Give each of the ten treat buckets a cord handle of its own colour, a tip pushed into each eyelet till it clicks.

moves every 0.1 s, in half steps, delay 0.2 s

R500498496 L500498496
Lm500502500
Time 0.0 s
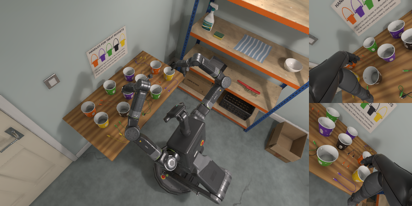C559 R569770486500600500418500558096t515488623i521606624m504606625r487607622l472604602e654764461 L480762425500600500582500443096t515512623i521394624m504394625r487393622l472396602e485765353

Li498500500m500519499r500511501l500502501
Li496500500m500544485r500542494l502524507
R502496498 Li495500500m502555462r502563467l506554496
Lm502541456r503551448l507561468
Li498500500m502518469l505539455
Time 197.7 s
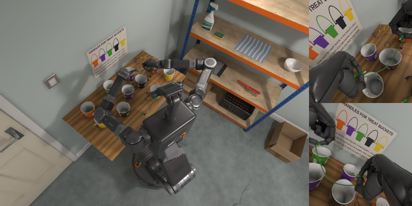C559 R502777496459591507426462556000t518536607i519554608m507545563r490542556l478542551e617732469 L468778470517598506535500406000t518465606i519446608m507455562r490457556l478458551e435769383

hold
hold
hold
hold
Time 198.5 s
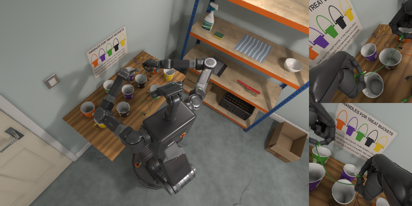C559 R502777496459591507426462556000t518536607i519554608m507545563r490542556l478542551e617732469 L468778470517598506535500406000t518465606i519446608m507455562r490457556l478458551e435769383

hold
hold
R498498496 L498498496
R488498494 L490498494
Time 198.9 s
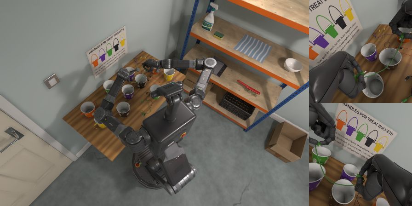C559 R502777496459591507426462556000t518536607i519554608m507545563r490542556l478542551e617732469 L468778470517598506535500406000t518465606i519446608m507455562r490457556l478458551e435769383

R474498492500498500500t501512493 L476498490500498500500
R452500489500496500500 L456500485500494500500
R430500485500492500500 L438502479500492500500
R412502483500492500500 L420504473500492500500
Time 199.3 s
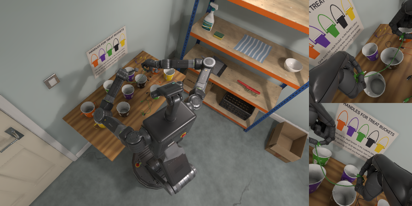C559 R499777496459591507426463555000t518536607i519554608m507545563r490542556l478542551e615732470 L465778469517598506536500407000t518465606i519446608m507455562r490457556l478458551e434769382

R400502482500490500500e406488526 L407502470500492500500
R394504480502490500500e398490522 L403502468500490500500
R392502478502490500500e396492516 L403502468500490500500
R394502478500490500500e392500510 L403504470500490500500
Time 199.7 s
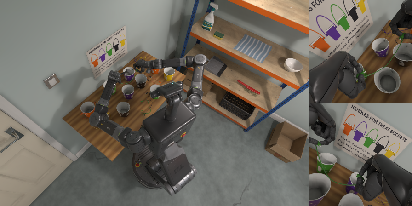C559 R481778493459591504422463551000t518536607i519554608m507545563r490542556l478542551e600730475 L449779465517598507542500409000t518465606i519446608m507455562r490457556l478458551e428770375

R396502480500492500500e394496502 L405504470500490500500
R406502482500492502500e404498498 L412504471500490500500e477498460
R420500485502492502500 L426500475502492500500
R442498489 L448498483502494500500
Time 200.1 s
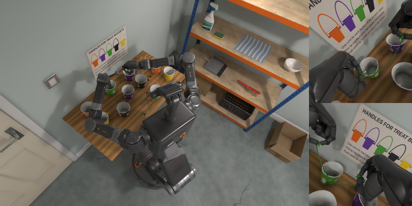C559 R460780489460591501419463545000t518536607i519554608m507545563r490542556l478542551e579729477 L430780459516598508548499412000t518465606i519446608m507455562r490457556l478458551e422770366

R464502493 L468502487500496500500
R484498496500498502500 L484498494
L496496498
hold
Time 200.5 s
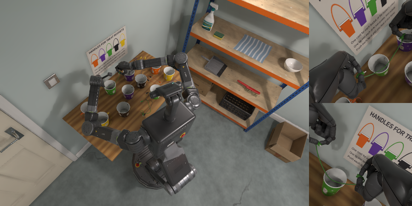C559 R449780487459591500417463543000t518536607i519554608m507545563r490542556l478542551e566729476 L420780456516598510551500414000t518465606i519446608m507455562r490457556l478458551e420770360

hold
R502498498
hold
hold
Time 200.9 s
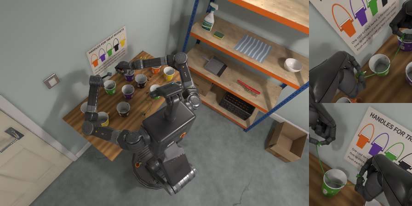C559 R448780487459591500417462542000t518536607i519554608m507545563r490542556l478542551e566729476 L420780456516598510551500414000t518465606i519446608m507455562r490457556l478458551e420769360

R504500500 L504498500
hold
hold
hold
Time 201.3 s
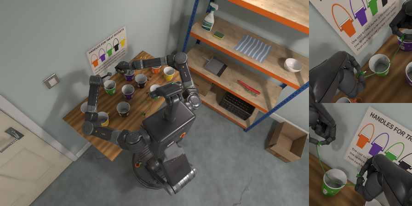C559 R448780488459591500417462542000t518536607i519554608m507545563r490542556l478542551e566729476 L420780456516598510551500414000t518465606i519446608m507455562r490457556l478458551e420769360

hold
R502512500500504500500 L502514498500496500500
R504530500500506500500 L504532498502494500500
R506560498500510500500 L504562496502488498500
R506582498502514500500e494574506 L504584496502484498500
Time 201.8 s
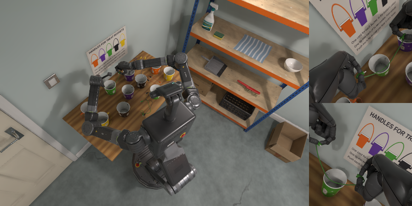C559 R449782488459591501418462543000t518536607i519554608m507545563r490542556l478542551e566732477 L420782456516598510552500415000t518465606i519446608m507455562r490457556l478458551e420771359

R500592502502516500500 L500594502502482498500
R488586508502516500500 L492590510504482498500
R474572520502516500500 L480572524504484498500
R462558527500514500500 L471558535502486500500
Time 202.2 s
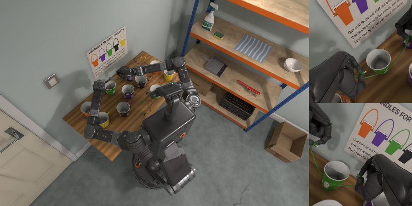C559 R449796488459591504421463549000t518536607i519554608m507545563r490542556l478542551e565743477 L420796456516598513560500420000t518465606i519446608m507455562r490457556l478458551e422778357

R459544531500510500500 L467546539500490502500
R462538529500508500500t500512494i504485489e448524481 L469540537500494502500
R472534522e460520483 L476534526
R482532514502502502500e470522485 L484532518
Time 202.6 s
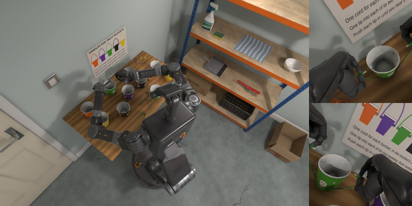C559 R441810494460591508426463557000t518536607i519554608m507545563r490542556l478542551e554754474 L414811463516598515568500426000t518465606i519446608m507455562r490457556l478458551e426783361

R492530506e482524488 L492528508
R498526500e490524492 L500526502500498500500
R502522500 L502522498
R500512500 L502514500
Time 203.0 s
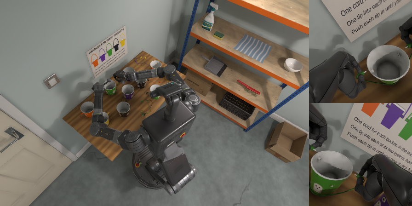C559 R438816497460591509427462557000t518536607i519554608m507545563r490542556l478542551e550757472 L411816467516598515568501427000t518465606i519446608m507455562r490457556l478458551e428783363

R500504500
R502500498
L502498498
hold
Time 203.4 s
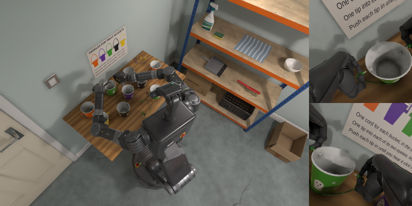C559 R438819497460591509427462557000t518536607i519554608m507545563r490542556l478542551e550760471 L411820467516598515569500427000t518465606i519446608m507455562r490457556l478458551e429785363

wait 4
R500500496 L506494502
R500502494 L510494506
R498502492 L512494508
L508496506
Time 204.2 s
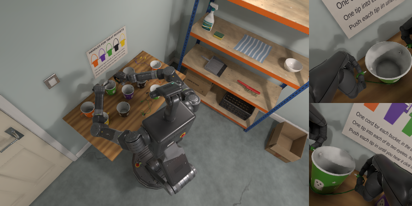C559 R438819497460591509427462557000t518536607i519554608m507545563r490542556l478542551e550760471 L411820467516598515569501427000t518465606i519446608m507455562r490457556l478458551e429785363

R498498496 L506498504
R500498496 L504498502
R498498494
R498496494
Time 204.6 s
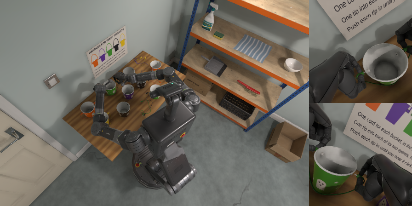C559 R437820496460591509427462557000t518536607i519554608m507545563r490542556l478542551e549761471 L412820469516598515569501427000t518465606i519446608m507455562r490457556l478458551e429785365

R498496494
R498496494
hold
R500498496
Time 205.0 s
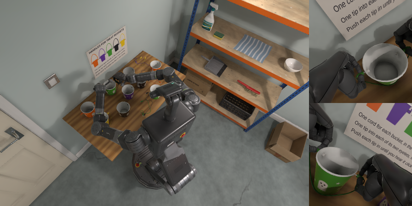C559 R436820495460591510427462557000t518536607i519554608m507545563r490542556l478542551e549761470 L413820469516598515569501427000t518465606i519446608m507455562r490457556l478458551e429785365

R502498498 L502498498
L500498496
L500500496
L500502496
L500502498
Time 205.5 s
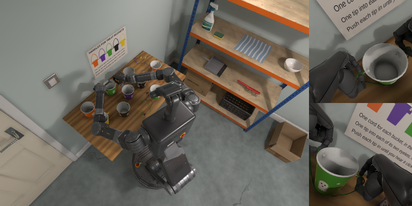C559 R436820495460591509427462557000t518536607i519554608m507545563r490542556l478542551e548761470 L412820468516598515568501427000t518465606i519446608m507455562r490457556l478458551e429785365

hold
hold
hold
L502498500502500500500
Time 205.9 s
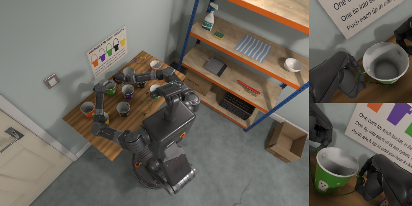C559 R436820495460591509427462557000t518536607i519554608m507545563r490542556l478542551e548761470 L412821468516598515569501427000t518465606i519446608m507455562r490457556l478458551e429785364

hold
L504498500
L506496500
L506498502
L506498502
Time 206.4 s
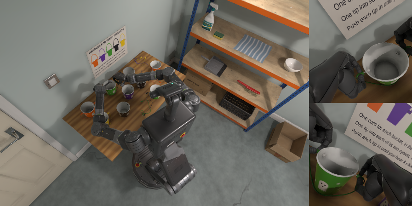C559 R436820495460591509427462557000t518536607i519554608m507545563r490542556l478542551e548761470 L412821468516597516569501427000t518465606i519446608m507455562r490457556l478458551e429785364

hold
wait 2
Rt500515491i504483486 L504496502t500486494i504517485
Rt500516491 Lt500485493i504518484
R498496494i504482486 L506496504
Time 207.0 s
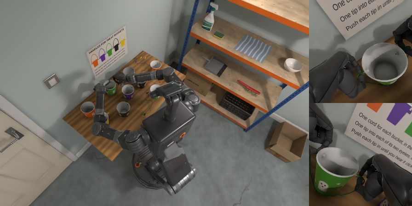C559 R436820495460591509427462557000t518536607i519554608m507545563r490542556l478542551e548761470 L413821469516597516569501427000t518465606i519446608m507455562r490457556l478458551e430785365

R496496492 L508496506i504518484
R494496488 L510496508t501485493
R492498486 L512496508
R490498484 L514496510
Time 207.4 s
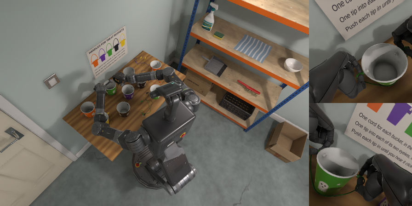C559 R436820495460591510427462558000t517536607i519554608m507545563r490542556l478542551e548761470 L413820469516597516569501427000t517464606i519446608m507455562r490457556l478458551e430785365

R490498482 L516496512
R490496482
hold
R496496486 L510496504
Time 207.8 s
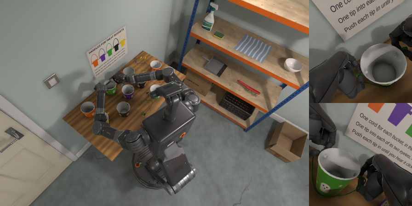C559 R435820495460591510428462558000t514537606i519554608m507545563r490542556l478542551e547762470 L414821470515598516569501428000t515464606i519446608m507455562r490457556l478458551e431785366

R498498490 L508496502
R498498490 Lt506486494
hold
Rt505515493i504482485
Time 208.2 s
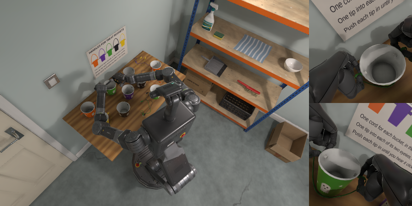C559 R435820494460591510428462558000t514537606i519554608m507545563r490542556l478542551e548762470 L414821470516597516569501427000t513464606i519446608m507455562r490457556l478458551e431785366

hold
hold
R500498494 L506496500
R502498496 L504494498
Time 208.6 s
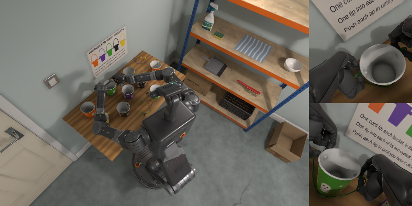C559 R435820494460591510428462558000t514537606i519554608m507545563r490542556l478542551e548762470 L414821470516597516569501427000t514464606i519446608m507455562r490457556l478458551e431785366

R504498498 L502496496t507485494e496492498
R504498500 L500496496
R504498500 L500496496
hold
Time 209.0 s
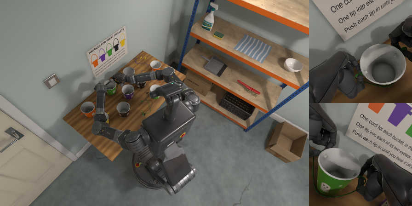C559 R435820494460591509427462557000t515537606i519554608m507545563r490542556l478542551e548762470 L414820470516597516568501427000t515464606i519447608m507455562r490457556l478458551e430785366

hold
hold
hold
hold
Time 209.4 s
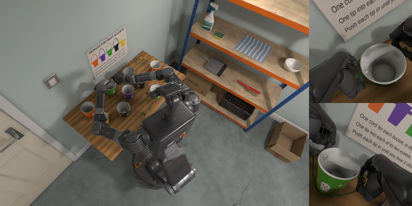C559 R436820494460591509427462557000t516536606i519554608m507545563r490542556l478542551e548762470 L414820470516597516568501427000t517464606i519447608m507455562r490457556l478458551e430784365

Rt504515492
R502498498500502500500 L502498498500498500500
R502496498500508500500 L502496498500492500500
R504496498500512500500 L502494498500488500500
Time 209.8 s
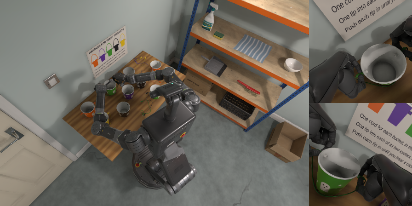C559 R436820494460591510428462558000t516536606i519554608m507545563r490542556l478542551e548762470 L414820470516597516569501427000t517464607i519447608m507455562r490457556l478458551e430784365

R502496498
R500496498500504500500 L504498500500496500500
R498496496 L506498502
R498496492 L510498506
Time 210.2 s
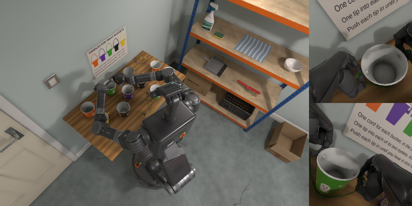C559 R436820494461591512431462561000t517536606i519554608m507545563r490542556l478542551e548763469 L414820469515597517573501431000t518464607i519447608m507455562r490457556l478458551e430785366

R494496488 L512496508
R492496486 L512496510
R492496484 L514496510
R494498488 L512496508t504484492i504517486
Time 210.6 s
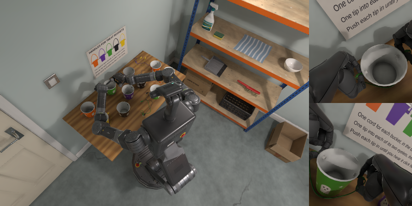C559 R435820494461591512431462562000t516536606i519554608m507545563r490542556l478542551e547763469 L414820470515597517573501432000t517465607i519447608m507455562r490457556l478458551e431785366

L510496506
Rt505516492
R498496492 L506496502
hold
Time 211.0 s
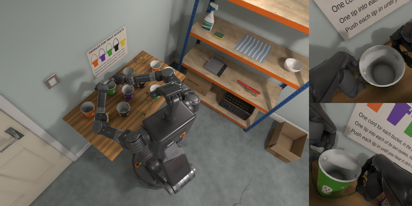C559 R435820494461591512431462562000t516536606i519554608m507545563r490542556l478542551e547763469 L415820471515597517573501432000t517465607i519447608m507455562r490457556l478458551e431785367

R500496494 L504496500
hold
hold
hold
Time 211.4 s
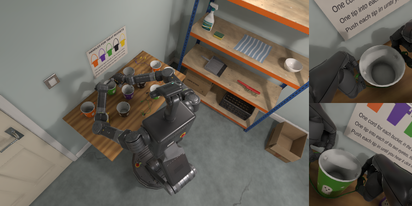C559 R435820493461591512431462562000t517536607i519554608m507545563r490542556l478542551e547763469 L415820471515597517573501432000t517465607i519447608m507455562r490457556l478458551e431785367

hold
hold
hold
hold
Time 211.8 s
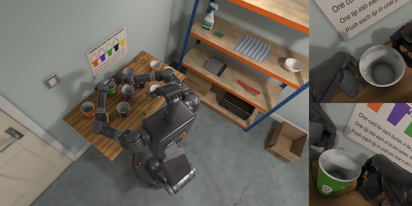C559 R435820493461591512431462562000t517536607i519554608m507545563r490542556l478542551e547763469 L415820471515597517573501432000t517465607i519447608m507455562r490457556l478458551e431785367

hold
hold
hold
hold
